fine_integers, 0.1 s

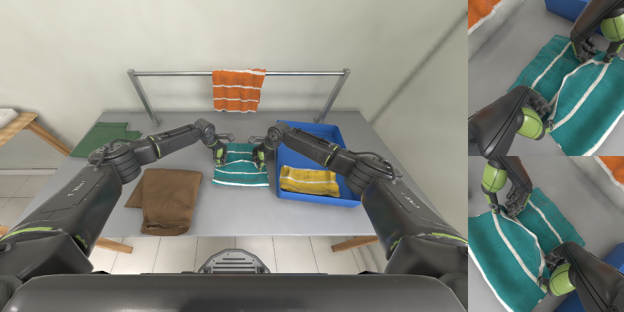R 525 -116 27, -45 1 -90, 84 34 -42, 18, tips 15 31 124, 21 64 125, 4 64 125, -13 63 122, -28 65 110. L 540 62 27, -44 1 -90, -84 35 42, 16, tips 15 -32 124, 21 -63 126, 4 -63 125, -12 -62 122, -28 -65 109. Base. Head 0 52. Camera 100 0 652, 61 0 -79, 0 -100 0
52496,-11561,2686,-15775,-22380,3647,1789,1505,3087,12394,2076,6376,12521,415,6377,12492,-1252,6277,12159,-2814,6489,10957,53965,6174,2739,15589,-22571,-3734,1610,1532,-3201,12433,2105,-6279,12568,436,-6344,12543,-1238,-6232,12168,-2809,-6482,10923,0,0,0,4,9085

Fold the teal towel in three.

52811,-11585,2759,-15783,-22388,3642,2749,1505,2487,12394,2076,6876,12521,415,6877,12492,-1252,6877,12159,-2714,7089,10957,54189,6143,2813,15595,-22568,-3731,2645,1532,-2501,12433,2105,-6879,12568,436,-6844,12543,-1238,-6932,12168,-2709,-7082,10923,-4,6,1,7,9087
